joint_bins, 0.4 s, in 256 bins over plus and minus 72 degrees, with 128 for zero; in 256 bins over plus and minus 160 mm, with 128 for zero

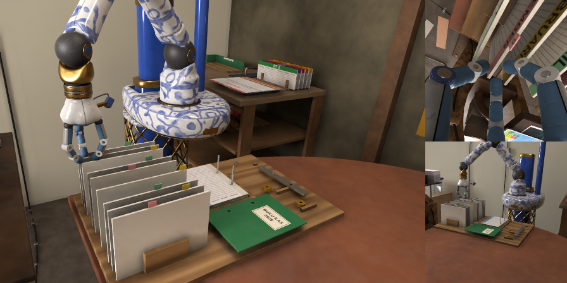R joints 67 34 14 103 -10 44 -48, 322 -387 171, 1 0 -100, 100 0 1, 20, tips 0 -18 146, 16 9 146, -15 9 147. Torso joints 549. Base. Camera 1071 -516 524, -77 51 -39, 53 84 6

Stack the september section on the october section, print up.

128 130 127 129 127 125 128 9 128 132 128 124 126 128 132 125 128 128 128 128 128
